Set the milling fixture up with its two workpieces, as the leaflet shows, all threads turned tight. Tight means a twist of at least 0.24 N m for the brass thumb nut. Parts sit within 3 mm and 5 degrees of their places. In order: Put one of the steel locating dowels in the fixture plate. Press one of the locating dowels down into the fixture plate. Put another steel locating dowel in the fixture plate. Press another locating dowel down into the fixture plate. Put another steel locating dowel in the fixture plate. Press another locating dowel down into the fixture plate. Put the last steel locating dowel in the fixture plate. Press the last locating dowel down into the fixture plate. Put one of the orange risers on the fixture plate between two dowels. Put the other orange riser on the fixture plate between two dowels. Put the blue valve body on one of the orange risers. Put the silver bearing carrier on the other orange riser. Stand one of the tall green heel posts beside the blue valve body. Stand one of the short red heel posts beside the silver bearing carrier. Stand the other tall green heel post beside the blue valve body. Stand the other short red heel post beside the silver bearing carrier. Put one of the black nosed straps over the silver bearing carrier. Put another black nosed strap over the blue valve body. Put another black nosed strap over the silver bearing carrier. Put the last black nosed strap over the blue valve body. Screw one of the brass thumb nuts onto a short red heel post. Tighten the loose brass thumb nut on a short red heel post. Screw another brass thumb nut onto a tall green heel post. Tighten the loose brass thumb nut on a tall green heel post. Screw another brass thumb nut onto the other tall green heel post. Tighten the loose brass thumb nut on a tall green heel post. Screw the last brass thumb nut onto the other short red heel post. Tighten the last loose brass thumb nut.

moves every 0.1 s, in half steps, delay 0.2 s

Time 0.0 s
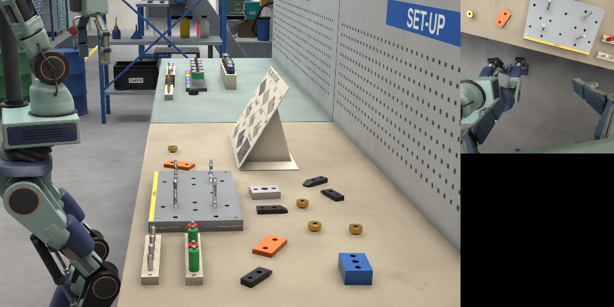C516 R412554666501600501555500416138e335486709

hold
B500499500
B500497499
B500493497
B500490495
B499487494
B499484494
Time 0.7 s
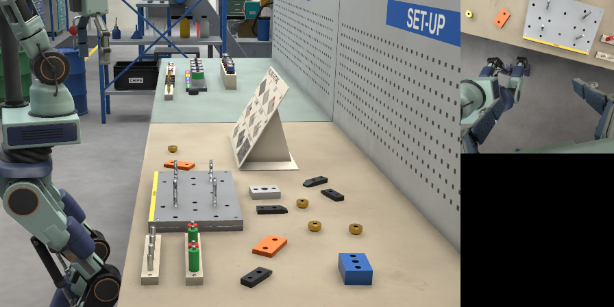C516 R413554664501600501554500416138e336486708

B499480493
B500477491
B500474489
B499472488
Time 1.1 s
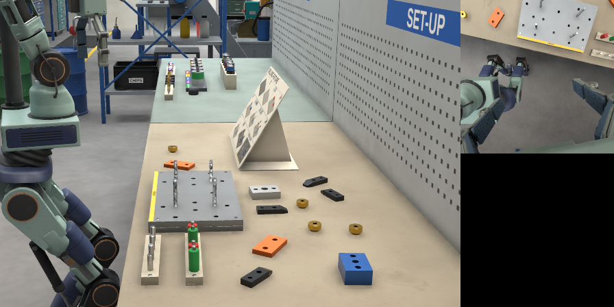C516 R413554656501600501553500415138e337486702

B499470488
B499469487
B499467487
B498465486
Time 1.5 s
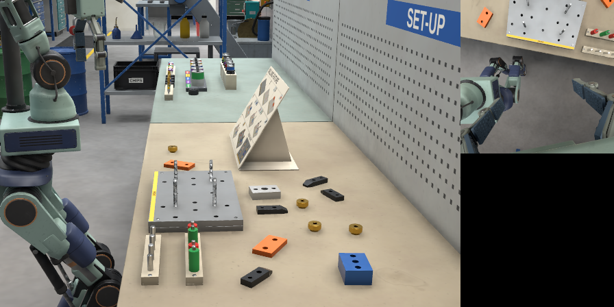C516 R414554643501600501550500413138e340486691

B498463485
B499463485
B499461484
B498461484
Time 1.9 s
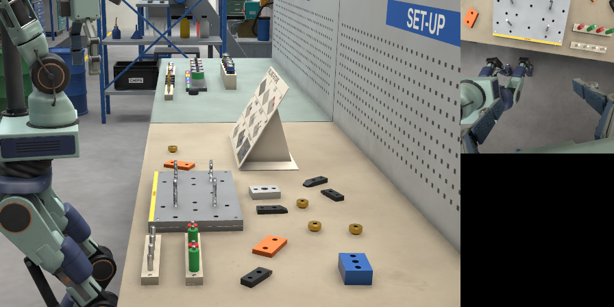C516 R415554626501600501546500411138e343486677

B498462484
B499462484
B499462485
B499463485
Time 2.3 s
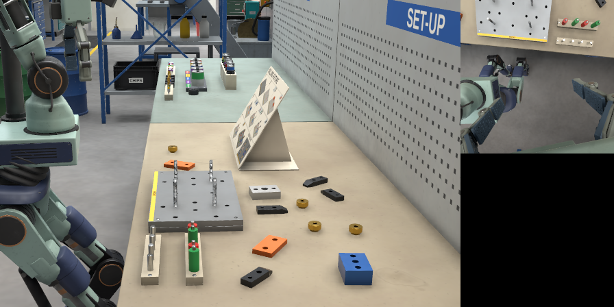C516 R415554607502600501542500409138e345486661

B498464485
B498465485
B499466486
B499468487
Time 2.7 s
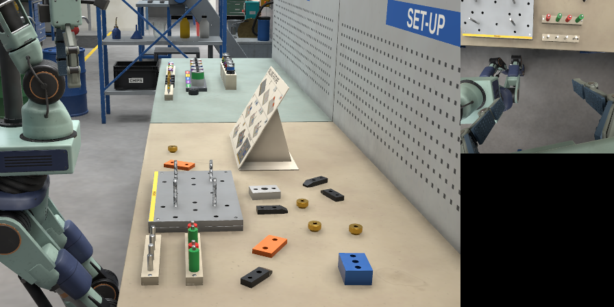C516 R414554588502600501537500407138e347486646

B499470488
B499472489
B499474490
B499477491
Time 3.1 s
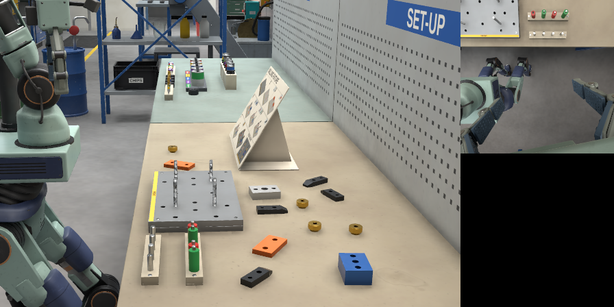C516 R412554572502600501533500406138e347486633

B500481492
B500484493
B500486494
B499489496
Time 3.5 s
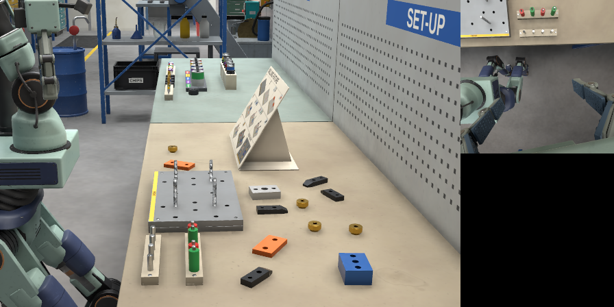C516 R411554561502600500531500405138e348486624

B499492497
hold
hold
hold
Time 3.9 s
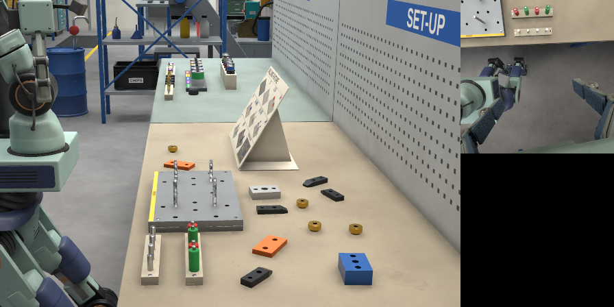C516 R410554556502600500529500404138e348486619

R515520508500500500460
R530542516500502500460
R543558524500504500460
R552570528500506500460
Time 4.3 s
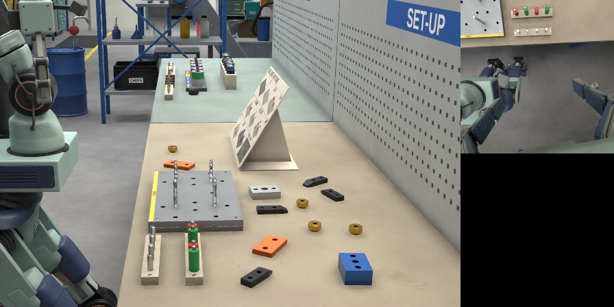C516 R411556556502600500529500404138e348486619

R554574529500508500460e539488492
R557576530500508500460
R558576532500508500460
R558576532500508500460
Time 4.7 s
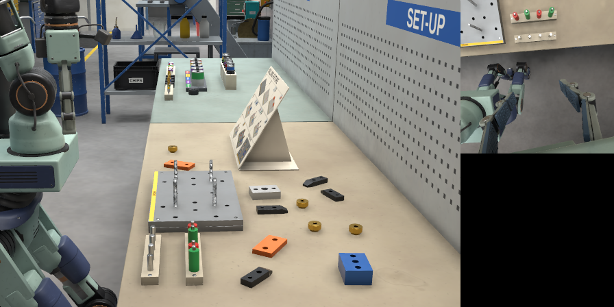C516 R422571562501600500525500403089e356483618

R558576532499508498472
R558578532499510498500
R558578532499508498500
R559576529499508498500e640514554
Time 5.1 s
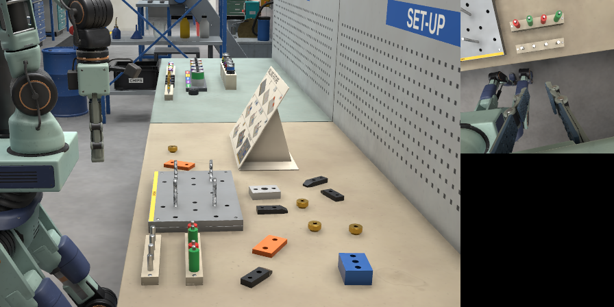C516 R434588569500600501519501402032e375480621

R558576527499510498500
R556578528500508500500
R554574529500506500500
R552572528499506498500
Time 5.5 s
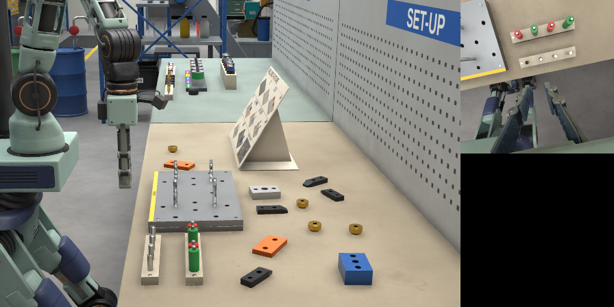C516 R447605575500600500512500401032e405482632

R536560520501504497500
R522548514501502497500
R512526505
hold
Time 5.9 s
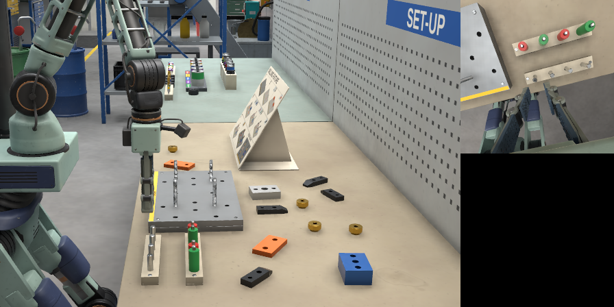C516 R457621581499600500508500400032e424489634

hold
R501500502
hold
hold
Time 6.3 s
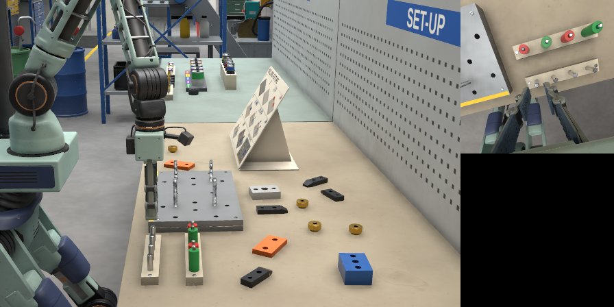C516 R459624581500600500507500400032e426491633

R502500499
hold
hold
hold
R499514503
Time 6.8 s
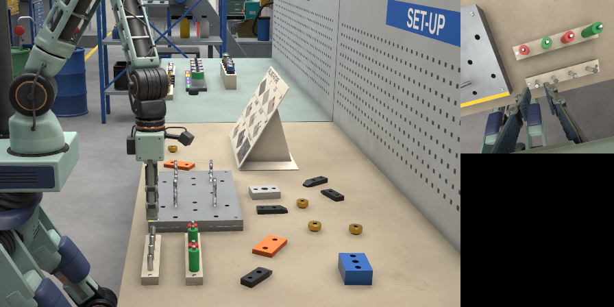C516 R459624582500600500507500400032e426491633

R499530503
R500540500
R500540500
R500534500
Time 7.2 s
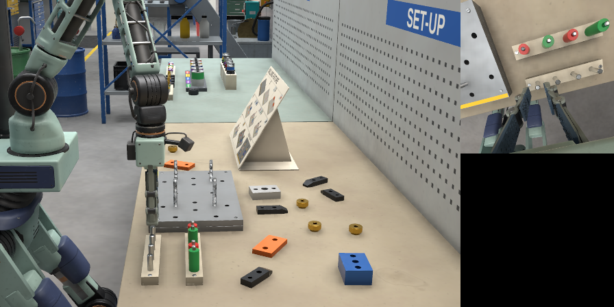C516 R459629582500600500507500400032e428492633

R498526501
R500514500
R500504500
hold
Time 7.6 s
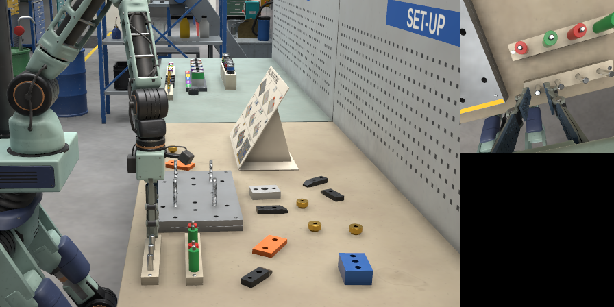C516 R459635582500600500507500400032e433495630

R499500498500500500468
R500500500
hold
hold
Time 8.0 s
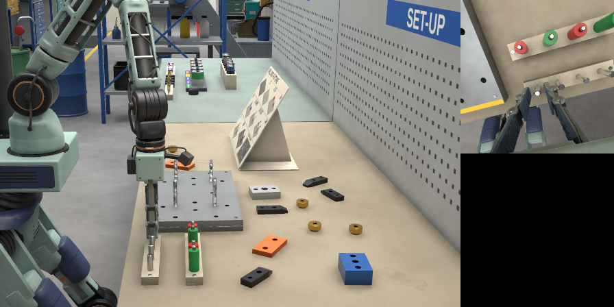C516 R459636582500600500507500400028e434496629

hold
hold
hold
hold
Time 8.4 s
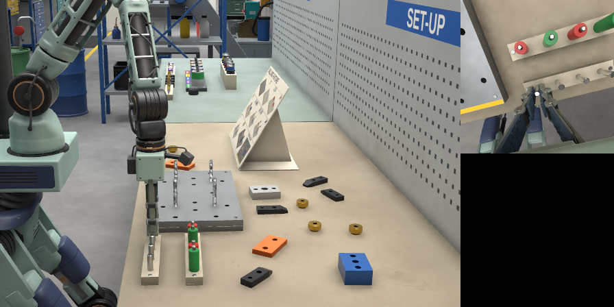C516 R459636582500600500507500400011e434496629

hold
hold
R499498498
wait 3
R500474500e486490516
R502450504e468478526
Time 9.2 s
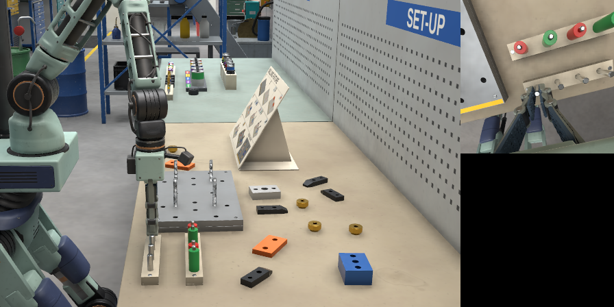C516 R459635582500600500507500400011e434496629

R510446522e463476534
R523458542
R539474566
R548486586
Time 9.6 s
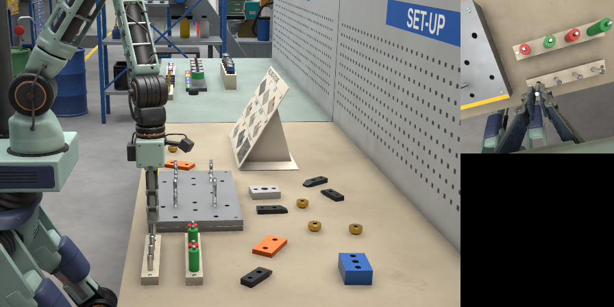C516 R460627584501600500507500400011e428492634

R553494595
R553498595
R551502591e502512550
R548506586e506514548
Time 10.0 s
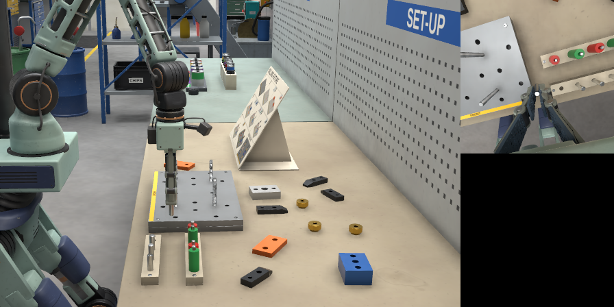C516 R470623601500600500507500400011e424491644

R536516565
R523524542
R511518519
hold
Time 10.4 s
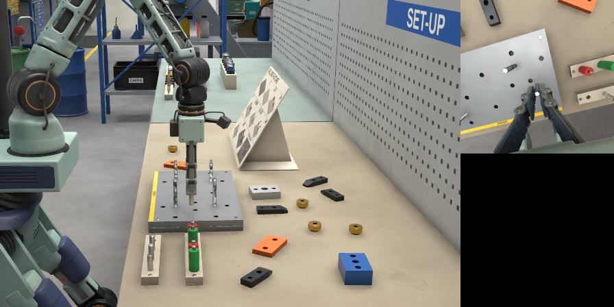C516 R479625619500600500508500400011e426494654

hold
hold
R500500500
R499504503
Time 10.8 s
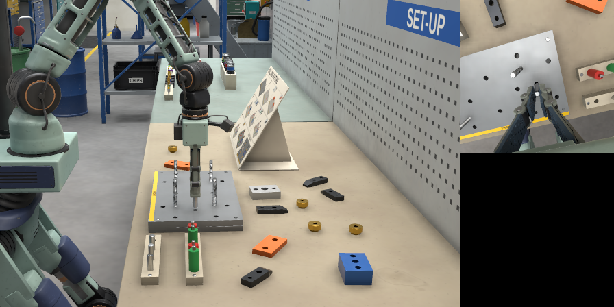C516 R481627621500600500507500400011e428495655

R500506504
R499508503
R500510500
R500512500499502498500
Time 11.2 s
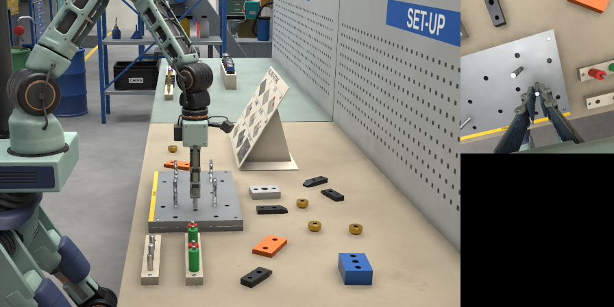C516 R481628622500600500507500400011e428496655

R500510500
R500510500500500500500
R500512500
R500516500
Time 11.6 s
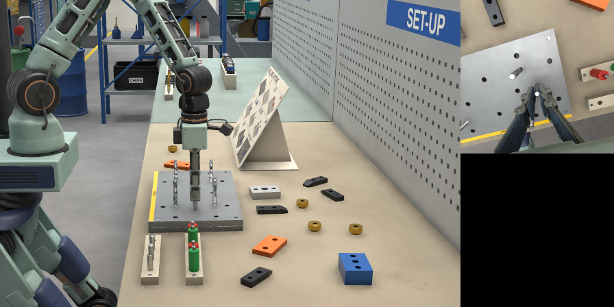C516 R481630622501600500507500400010e429496655

R500500500
hold
hold
hold
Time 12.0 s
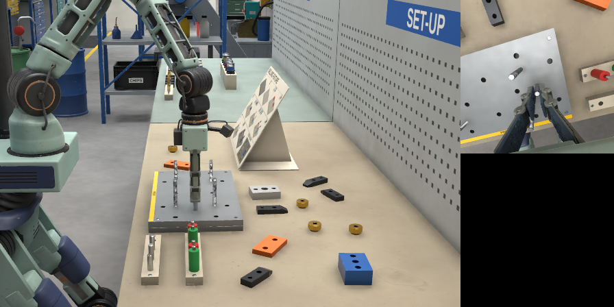C516 R481630622501600500507500400010e430497655

hold
hold
R499498498500500500511
hold
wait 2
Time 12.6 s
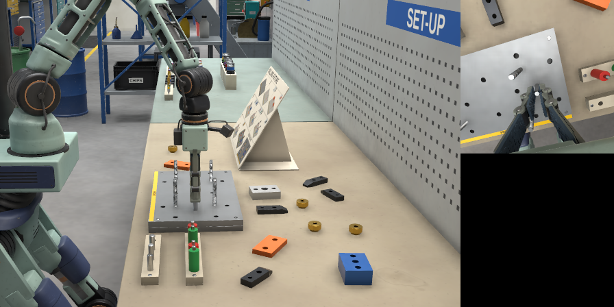C516 R481630622501600500507500400016e430497655

R500498500
R500488500
R500476500
R500472500
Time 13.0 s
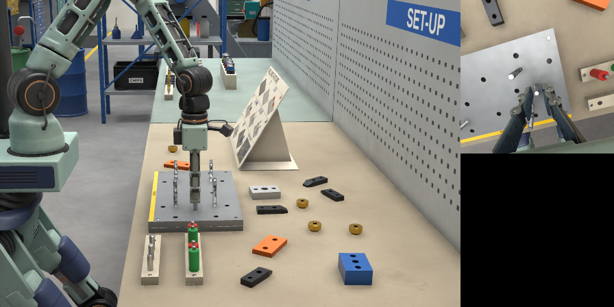C516 R481630622501600500507500400022e429496655

R500476500
R500486500
hold
R500500500
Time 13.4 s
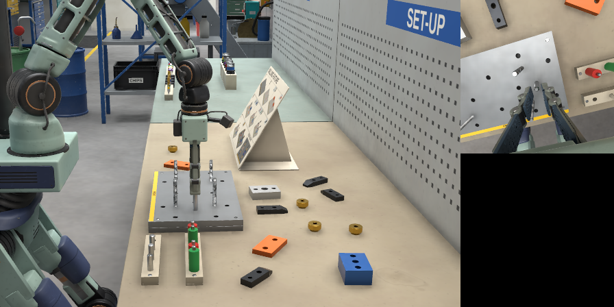C516 R481624622501600500507500400022e426494655

R500500500500500500478
hold
hold
hold
hold
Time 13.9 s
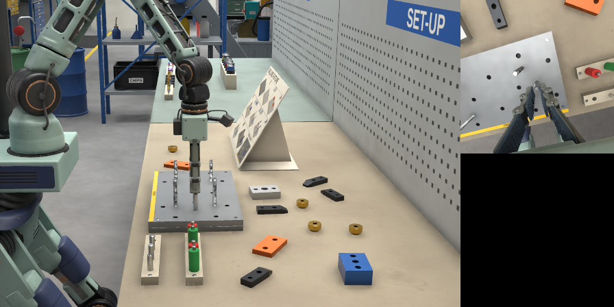C516 R481624622501600500507500400009e425494655

R500508500
R500516500
R498520501
R498520501
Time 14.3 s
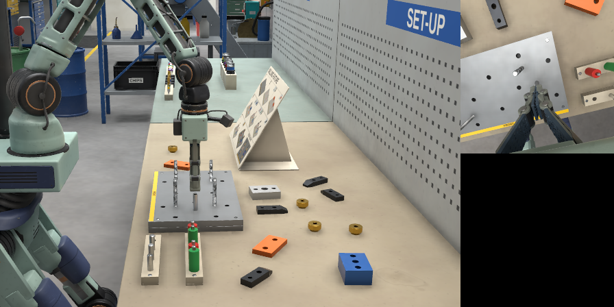C516 R481624622501600500507500400000e426494655

R498526501
R497534499
R496536500
R494538501
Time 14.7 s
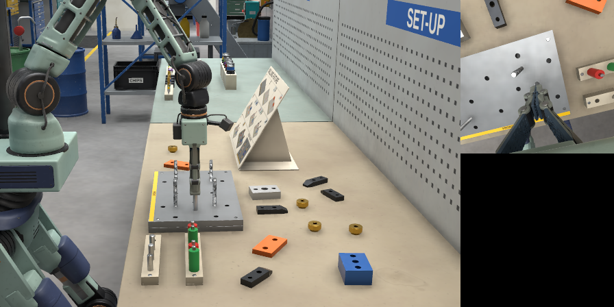C516 R481627622501600500507500400000e427495654

R496534500
hold
hold
R497516499498500501500
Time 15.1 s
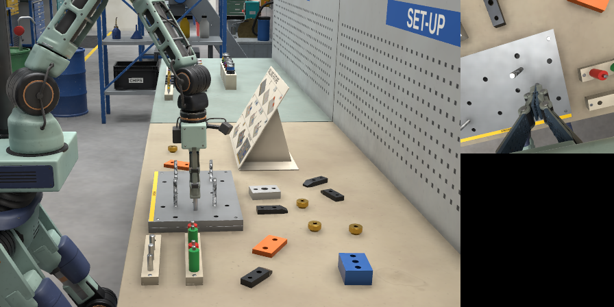C516 R481629622502600501507501400000e429496654

R499498498500500500500
R499472498
R499446498500500500532e466478503
R499434498
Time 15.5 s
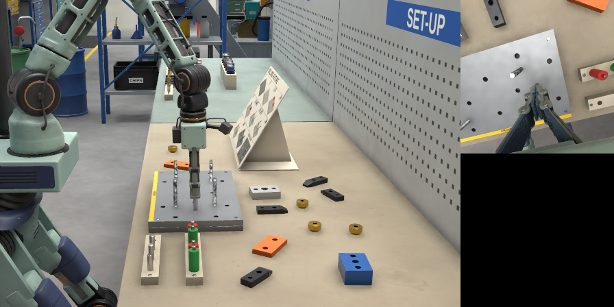C516 R481629622502600501507501400000e428495653

R499440494
R491456473
R479478452
R470498430
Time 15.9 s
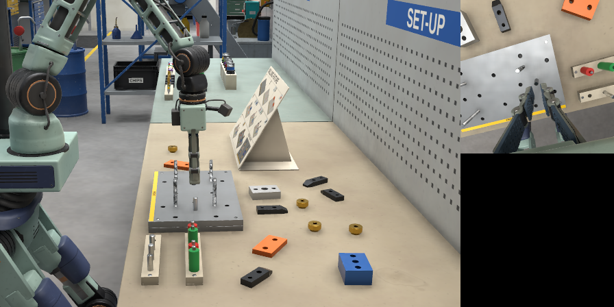C516 R480616621502600501507501400025e419490653

R465510415
R464516408
R461518406499500503500e527510469
R460520404e531512467
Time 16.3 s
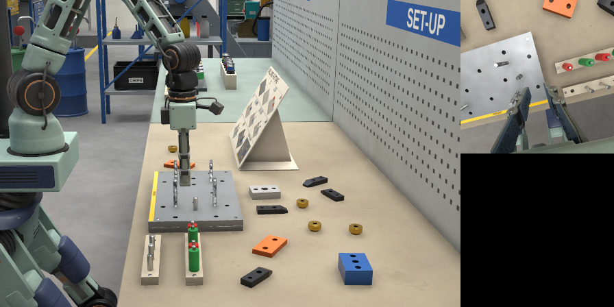C516 R474614606502600501507501400032e418488646

R463520405e532512460
R463520409498498501500
R466520416
R474524437
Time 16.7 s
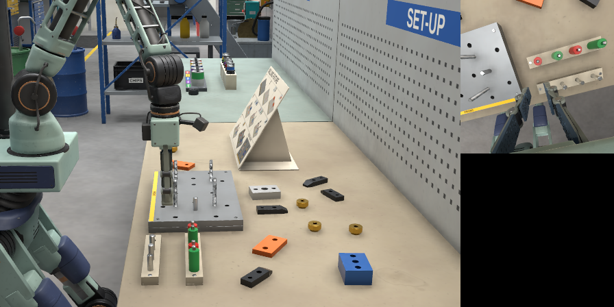C516 R466618585501600501507501400032e425490637

R483526457
R492516479
R497506493
hold
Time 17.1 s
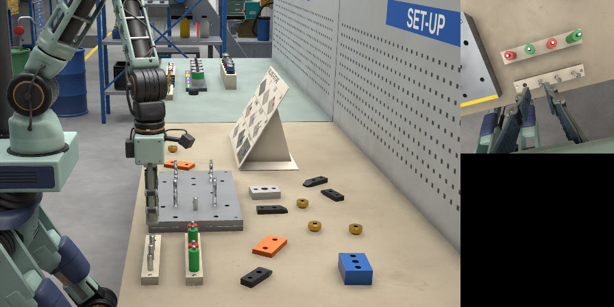C516 R460623571501600501508501400032e430493628

hold
hold
hold
R502514499498502501500
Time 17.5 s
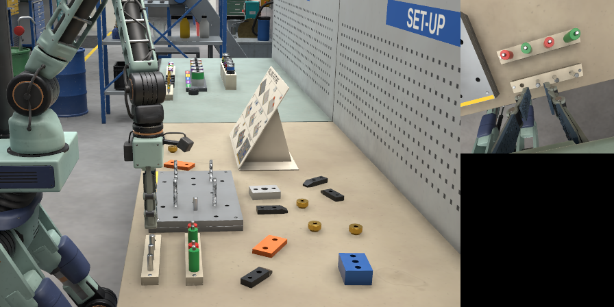C516 R459624570501600500508500400032e431494627

R501530497
R501540497
R501540497
R500536500
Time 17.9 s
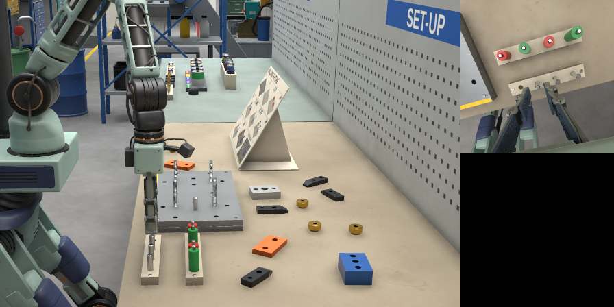C516 R460628570500600500507500400032e433495627

R501526502e518514496
R498514501
hold
hold
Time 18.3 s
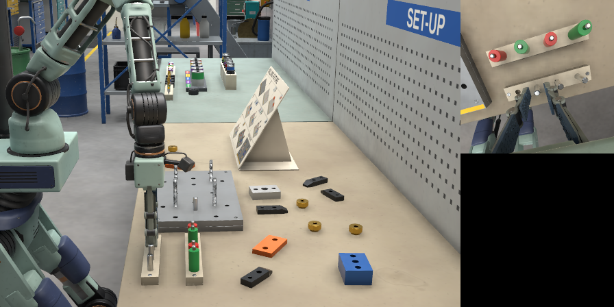C516 R460635570500600500507500400032e437499624

R502498499500500500468
hold
hold
hold
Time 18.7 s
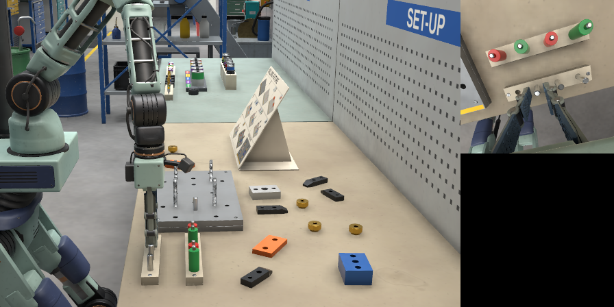C516 R460635570500600500507500400024e438499624

hold
hold
hold
hold
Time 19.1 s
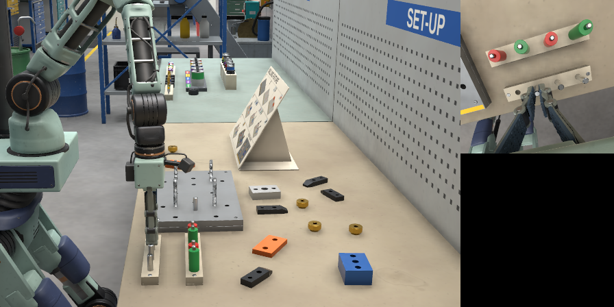C516 R460635570500600500507500400011e438499624

R500474500
R503450505
R505442524
R513448545
R522458572
